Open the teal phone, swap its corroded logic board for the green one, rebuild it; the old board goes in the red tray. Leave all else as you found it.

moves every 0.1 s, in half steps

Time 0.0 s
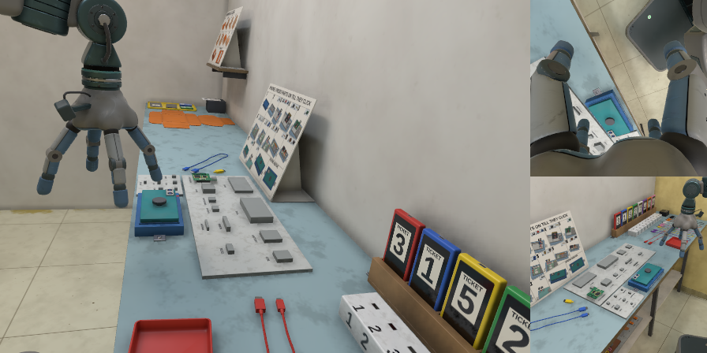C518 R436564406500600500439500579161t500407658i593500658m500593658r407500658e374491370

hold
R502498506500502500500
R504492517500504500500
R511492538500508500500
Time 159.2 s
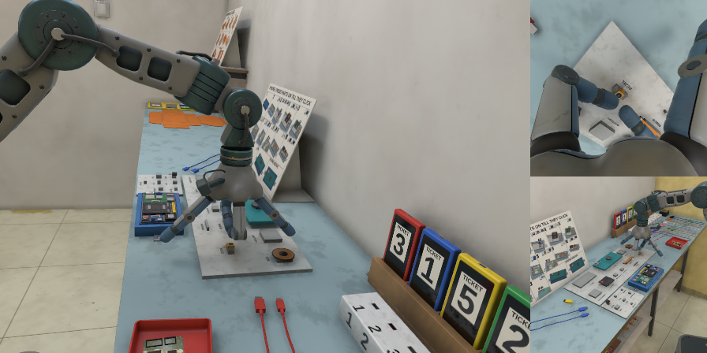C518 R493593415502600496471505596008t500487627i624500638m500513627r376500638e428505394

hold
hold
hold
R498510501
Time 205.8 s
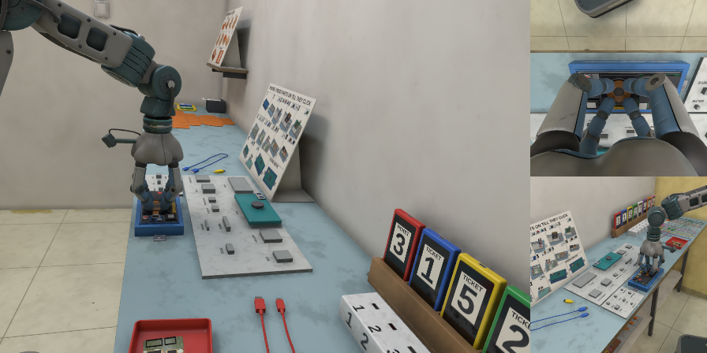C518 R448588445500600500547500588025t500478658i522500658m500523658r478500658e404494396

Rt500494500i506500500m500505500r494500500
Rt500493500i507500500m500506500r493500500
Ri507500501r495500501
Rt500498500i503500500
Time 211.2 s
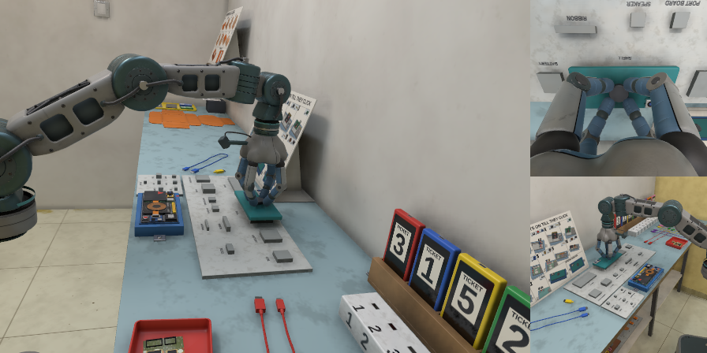C518 R505586463500600500547500588027t500477657i524500658m500523657r478500658e443522427

hold
R500498500
hold
hold
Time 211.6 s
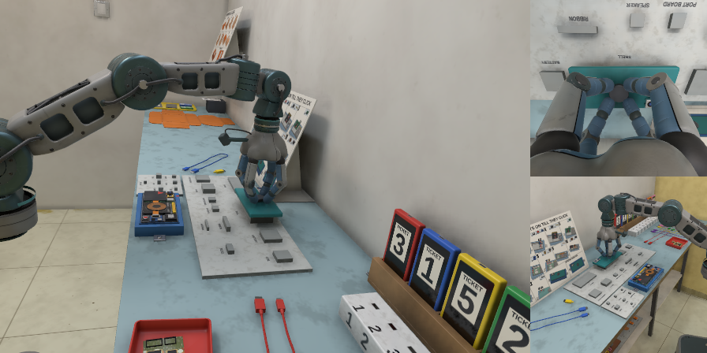C518 R505585463500600500547500588027t500477657i524500658m500523657r478500658e443522427

R490490498
R474480493
R443480485
R416488477
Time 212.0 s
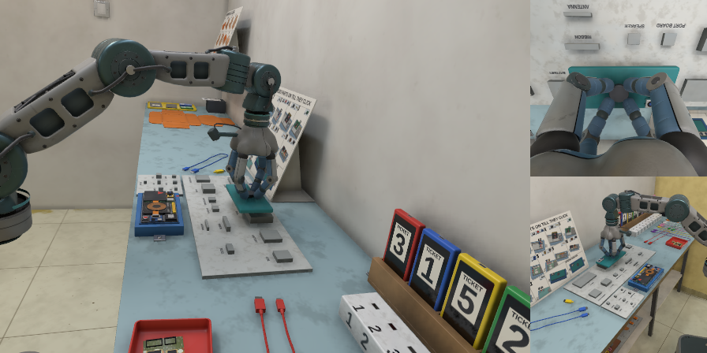C518 R499582462500600500547500588027t500477657i524500658m500523657r478500658e438516423

R393494469
R381498466
R375498466501502502500
R375498466
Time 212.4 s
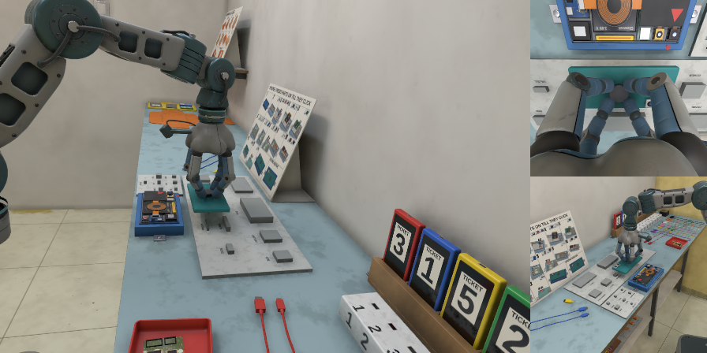C518 R472582454501600500547499588027t500477657i524500658m500523657r478500658e421502409

R381500466
R391502469
R416506477
R443510485
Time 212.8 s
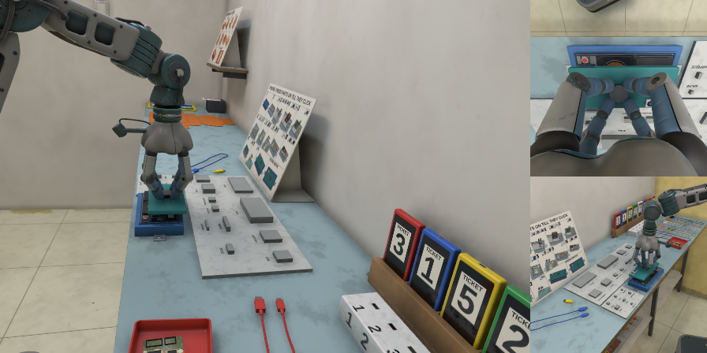C518 R452583448501600500548499588027t500477657i524500658m500523657r478500658e406494398

R472514495
R492514499
R500512500
R500510500
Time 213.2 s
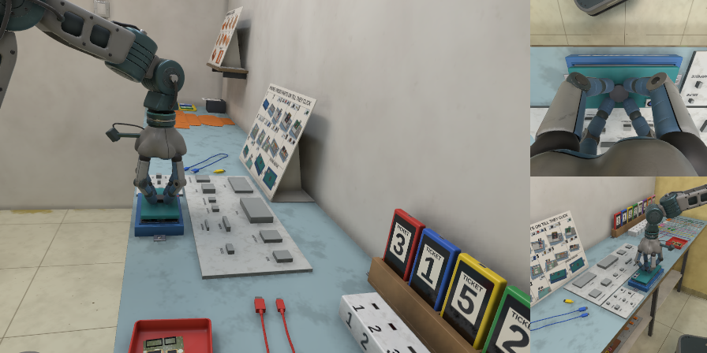C518 R449585447500600500547500588027t500477657i524500658m500523657r478500658e404494397

R500508500
R500506500
R500506500e502508499
R500506500
